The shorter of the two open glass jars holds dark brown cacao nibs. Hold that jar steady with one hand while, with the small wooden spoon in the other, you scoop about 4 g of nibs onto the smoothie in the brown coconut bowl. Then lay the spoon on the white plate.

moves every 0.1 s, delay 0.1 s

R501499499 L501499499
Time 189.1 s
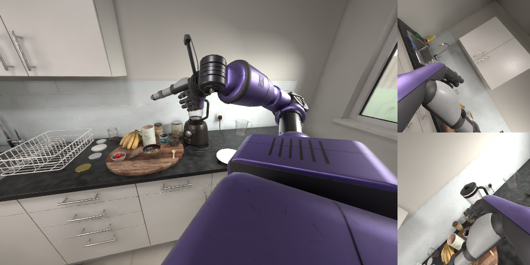C525 R464533423416537539548518586168t526482716i537682718m507683719r478684713l451681680e613541406 L369553296544486589590500456168t526518716i537318718m507317719r478316713l451319680e390668155

R502499499
Ri502500500m501500500r500482502l500496502
Ri503500500m502500500r501428488l503461511
Ri504500500m503500500r503399448l510407492
Rm503500500r504419408l513397442
Rr504465429l508439421
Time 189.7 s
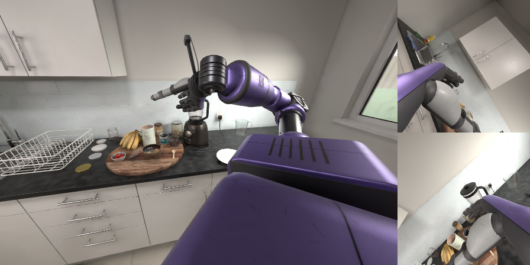C525 R464533423415537539547518586168t526481716i541682718m510683719r480586675l458602682e613541406 L369553296544486589590500456168t526518716i537318718m507317719r478316713l451319680e390668155

Rl502487442
Rl500502480
Rt500501500i500498501m500499500r500501492l501502492
R501500501t500509502i500488501m500491500
R500502503500501500500t500514502i500486501m500488500
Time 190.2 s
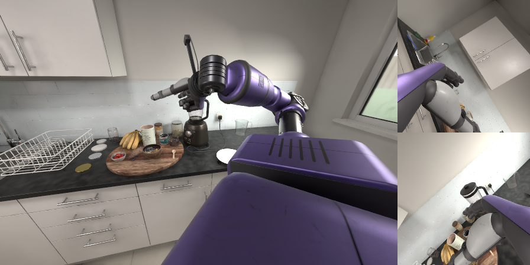C525 R464533423416537539548518586168t526482716i541680719m511682719r483570618l463568606e613541406 L369553296544486589590500456168t526518716i537318718m507317719r478316713l451319680e390668155

R499507507499503499500t500513501i500489500m500488500
R497513511499505498500i500490499m500488500
R496519515499508497500i500490500m500488500
R495526520498510496500i500489500m500488500
R494531524497512495500t500504498i500489500m500488500
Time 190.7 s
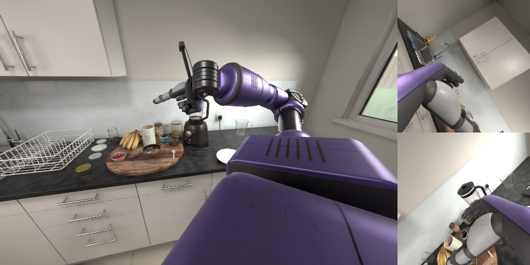C525 R462541430421540546556518581136t526498719i541658720m511661719r483570616l463568605e608533406 L369553296544486589590500456168t526518716i537318718m507317719r478316713l451319680e390668155

R493536526496513494500t500510500i500496500m500490500e458456505
R493538527496515493500t500512500i500496500m500495500
R493539526496515493500t500512500m500497500
R494539524495515492500t500501500i500498500m500498500l500500499
R494538521495515492500t500508500i500494500m500494499r500501496l500501496e434467504
